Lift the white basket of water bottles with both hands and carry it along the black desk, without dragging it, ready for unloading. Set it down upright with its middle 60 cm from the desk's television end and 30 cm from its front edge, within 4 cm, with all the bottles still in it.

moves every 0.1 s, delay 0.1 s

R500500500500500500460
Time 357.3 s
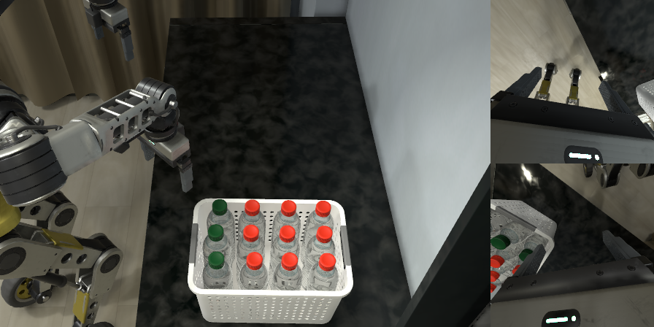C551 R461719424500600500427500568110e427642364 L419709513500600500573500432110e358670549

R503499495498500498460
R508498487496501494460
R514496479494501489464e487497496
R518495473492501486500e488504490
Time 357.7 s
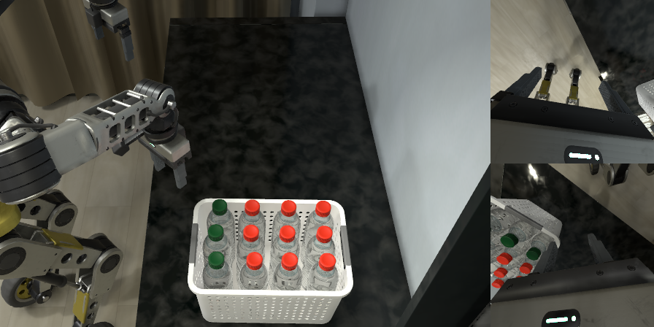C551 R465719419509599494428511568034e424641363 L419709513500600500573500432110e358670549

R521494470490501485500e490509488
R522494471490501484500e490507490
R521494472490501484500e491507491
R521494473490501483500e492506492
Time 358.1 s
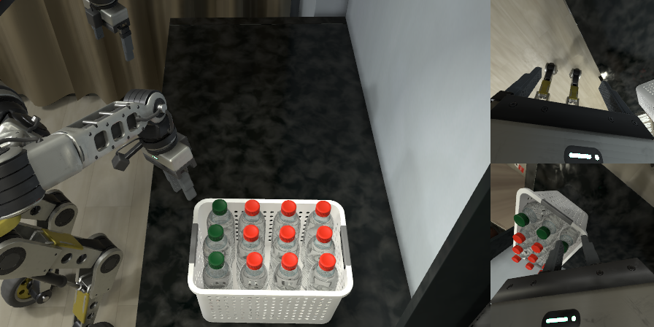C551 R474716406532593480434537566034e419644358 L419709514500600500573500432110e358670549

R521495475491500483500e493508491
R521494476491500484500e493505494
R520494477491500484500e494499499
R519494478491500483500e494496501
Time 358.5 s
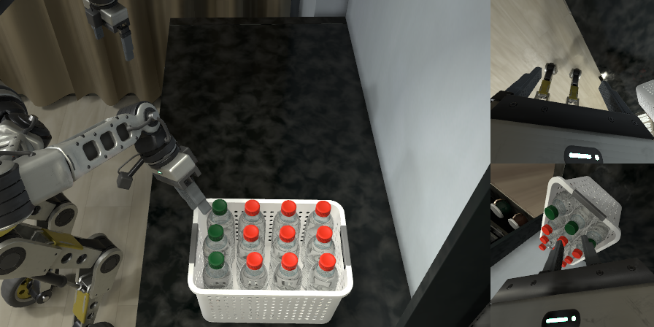C551 R483714395553579469447560560034e416646356 L419709513500600500573500432110e358670549

R518494479491500483500
R518494479490500484500
R517493479490500484500
R515493479490499484500
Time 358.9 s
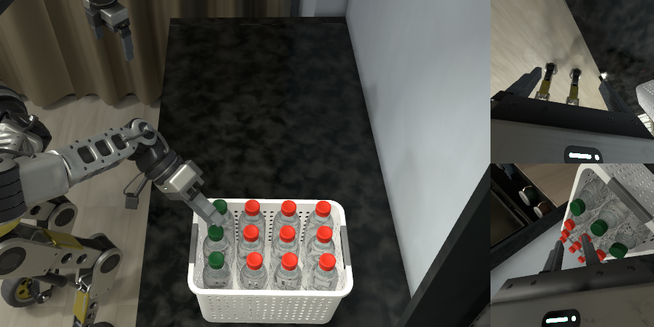C551 R491711386571558459464579550034e416645357 L419709513500600500573500432110e358670549

R514493478489498484500
R512493477488498485500
R510493476488498486500
R507492475487497487500
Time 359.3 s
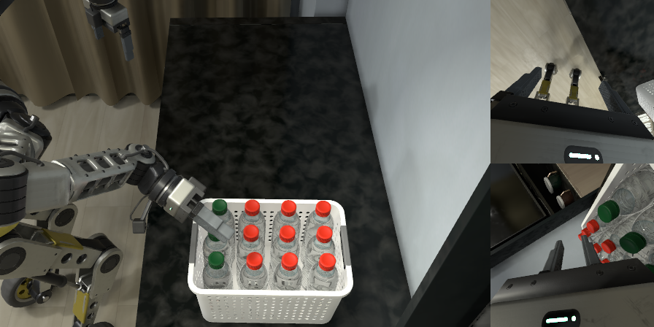C551 R496708376582533454482592534034e417645357 L419709513500600500573500432110e358670549

R504492473486496488500
R501492470485495489500
R496493469485494491500
R492495468485492493500e494489506
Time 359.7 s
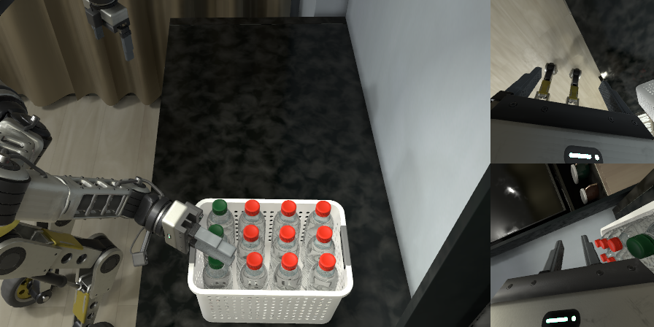C551 R497705363589509456496599513034e415643357 L419709513500600500573500432110e358670549

R487498469486489495500e493487508
R483502472488486498500e491491504
R481506477490484500500e492495501
R479511483492483501500e505497504
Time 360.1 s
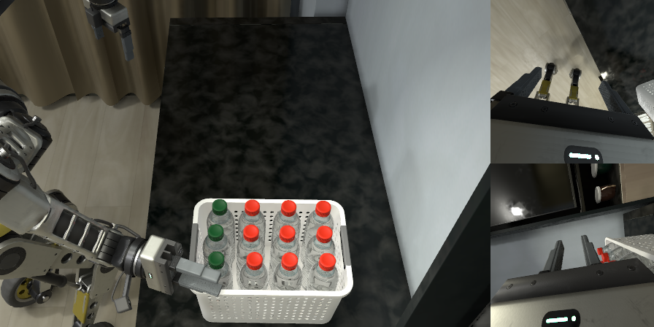C551 R490706351596498474501600494034e412639359 L419709513500600500573500432110e358670549

R479516490495483502500e520502506
R480519497497482502500e527509503
R481523503499481502500e523517496
R482526509501481502500
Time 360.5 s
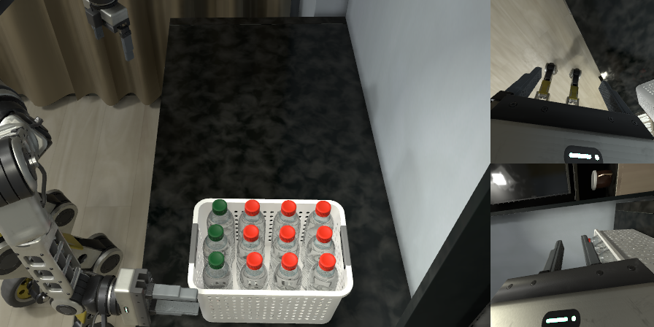C551 R481714349600500501500599489034e421643360 L419709513500600500573500432110e358670549

R484528514503482501500
R485531517504482501500e511530486
R487533521504482501500e512533487
R487534524504482501500
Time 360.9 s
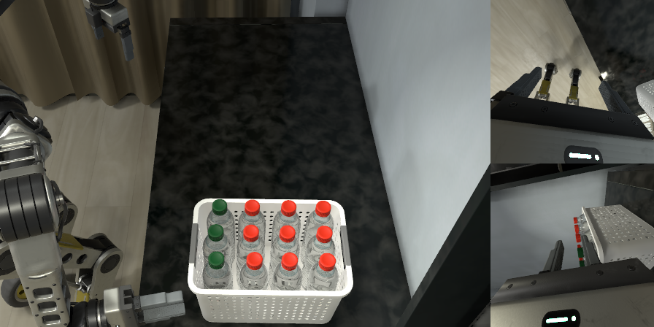C551 R474727356596501529501600494034e427656354 L419709513500600500573500432110e358670549

R489531523504484501500
R491525519504487501500
R495515512503492501500
R498506505501497500500
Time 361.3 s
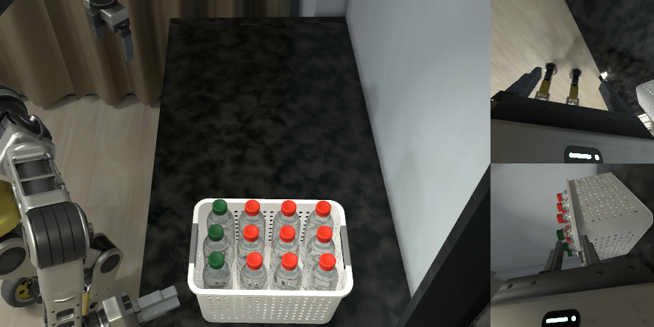C551 R470738364588500547500600500034e434669353 L419709513500600500573500432110e358670549

hold
hold
R502500500
R508501504
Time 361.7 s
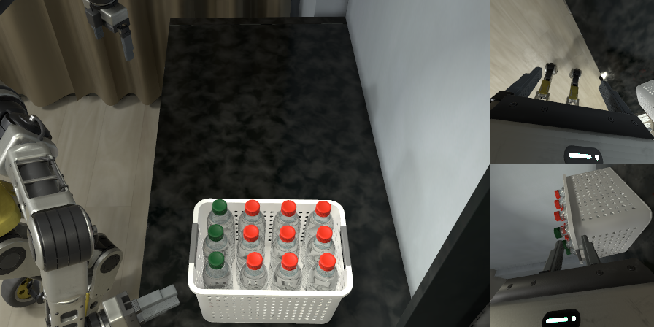C551 R470738364588500547500600500034e434669353 L419709513500600500573500432110e358670549

R515501507
R516500508
R514500507
R510500505
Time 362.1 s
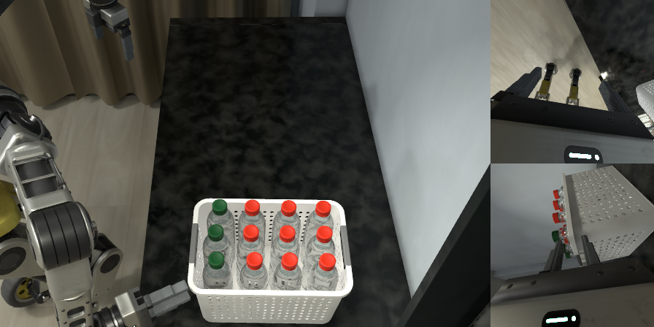C551 R476739367588500547500600500034e434668354 L419709513500600500573500432110e358670549

R506500503
hold
hold
R500500500500499500466
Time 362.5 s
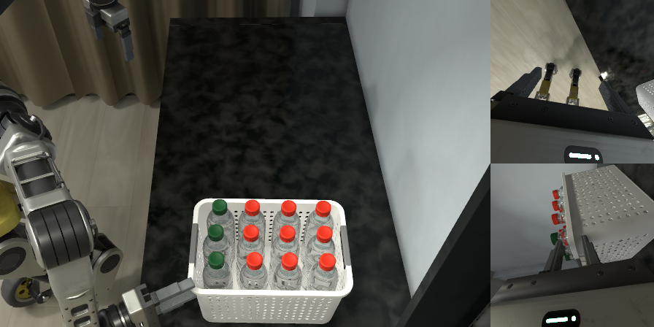C551 R478739368588500547500600500034e434668354 L419709513500600500573500432110e358670549

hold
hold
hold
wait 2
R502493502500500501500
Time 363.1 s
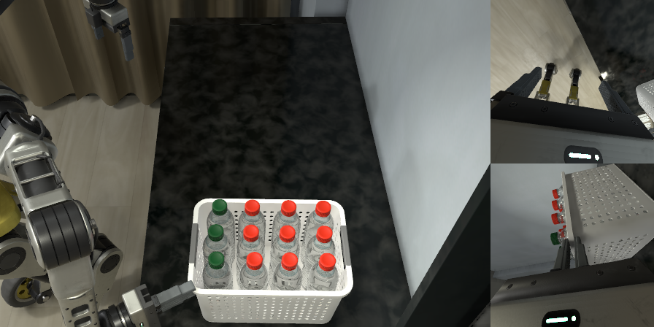C551 R478739368588500548500600500010e434668354 L419709513500600500573500432110e358670549

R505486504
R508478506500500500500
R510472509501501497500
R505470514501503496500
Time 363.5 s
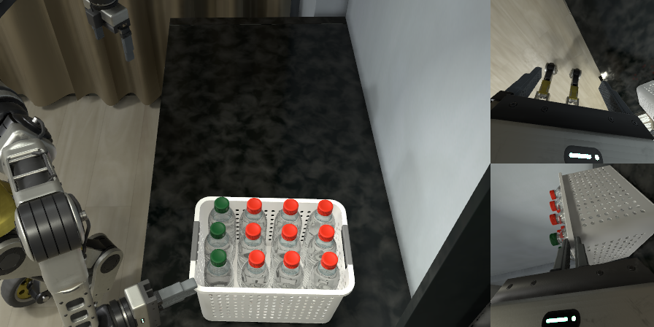C551 R479735370588507547494600497010e430660355 L420709513500600500573500432110e358670549

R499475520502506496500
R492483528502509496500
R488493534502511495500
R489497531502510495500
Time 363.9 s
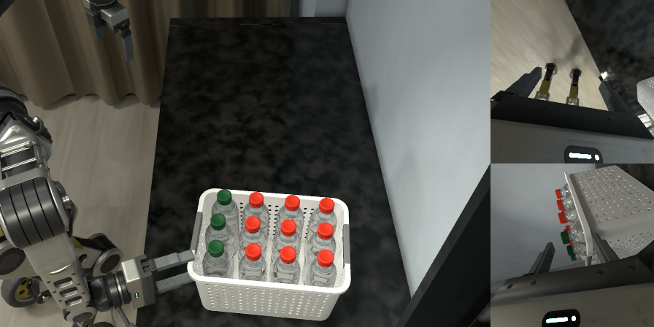C551 R476730379594505535496600497080e427655355 L419709513500600500573500432110e359670549

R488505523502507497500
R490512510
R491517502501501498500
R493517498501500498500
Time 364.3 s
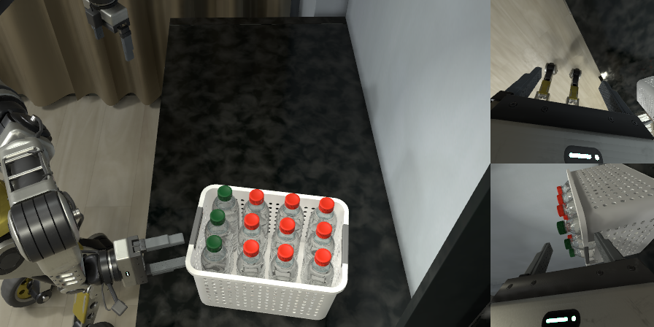C551 R471734385596501528499600499080e432665354 L419709513500600500573500432110e358670549

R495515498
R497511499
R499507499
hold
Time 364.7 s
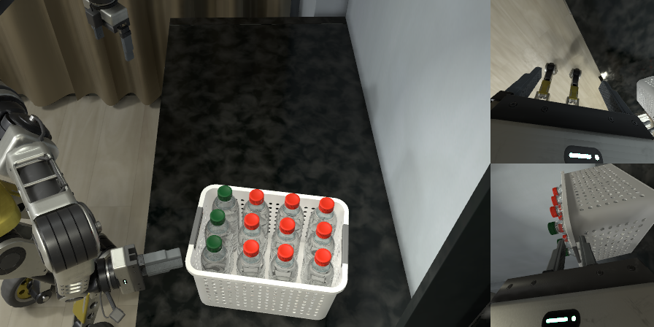C551 R470739385596500528500600500000e436671354 L419709513500600500573500432110e358670549

R500501500500500500534
R499498500
R499496500
hold
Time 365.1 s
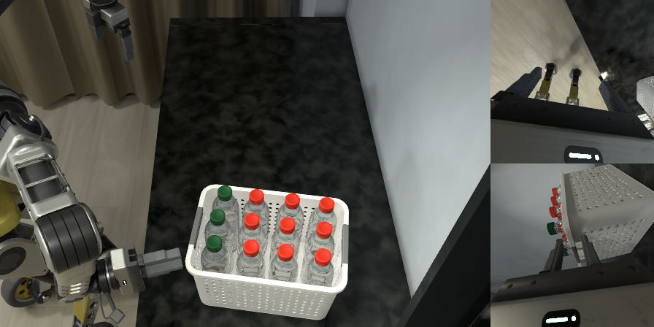C551 R470739385596500528500600500034e436671354 L419709513500600500573500432110e358670549

hold
hold
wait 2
R496500491500497500500
R492500482500493500500e496495499
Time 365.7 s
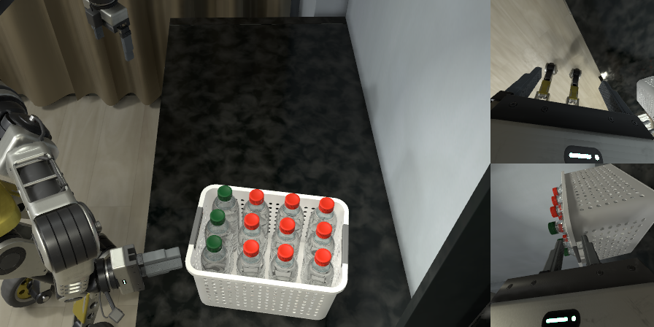C551 R469739384596500529500600500034e435670354 L419709513500600500573500432110e358670549

R493500478500489500500
R496500480500487500500
R500500486500486500500
R504500492500486500500
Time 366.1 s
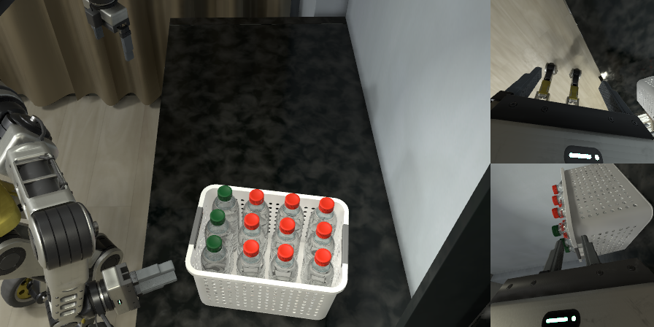C551 R467739375589500545500600500034e435668354 L419709513500600500573500432110e358670549

R510500500500491500500
R515500507
R516500510500499500500
R514500509
